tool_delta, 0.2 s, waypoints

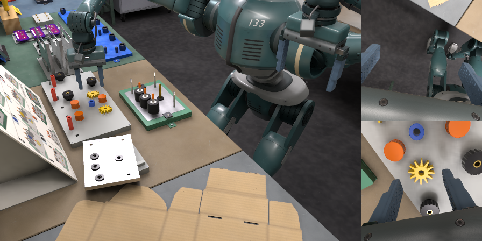R -290 594 998, 0 100 0, -97 0 -26, 56. L 269 374 669, 0 100 0, -70 0 71, 110. Base. Camera 657, 0 60 80, 100 0 0

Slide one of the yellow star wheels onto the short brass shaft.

R501500507 L500500500 B500500500
